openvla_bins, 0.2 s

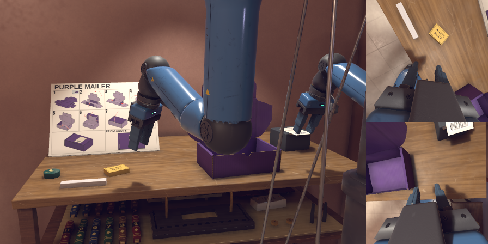R 394 22 1036, -16 82 56, 96 -1 28, 39. L -129 60 929, -26 89 38, 45 -24 86, 45. Base. Camera 380, 0 -98 -21

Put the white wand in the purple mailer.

128 128 128 128 128 128 107 109 129 127 126 101 120 121 128 128 128
